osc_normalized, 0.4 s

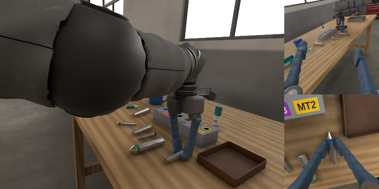R 665 -235 17, -3 -12 -99, -3 -99 12, 17. L 352 332 203, 62 -77 -13, -75 -55 -37, 124. Camera 325 -519 286, 54 80 -25, 83 -55 5

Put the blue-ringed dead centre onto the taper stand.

[0.075, 0.144, 0.273, -0.014, -0.246, 0.015, 1.00, 0.000, 0.000, 0.000, 0.000, 0.000, 0.000, -1.00]
